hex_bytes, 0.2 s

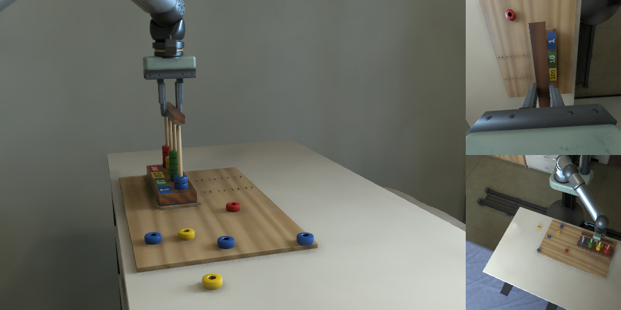R -142 175 1137, 0 100 0, -96 0 -27, 23. Base. Camera 371, 0 24 97, 100 2 0

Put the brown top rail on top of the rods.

7F9808842800800800FF2800800800
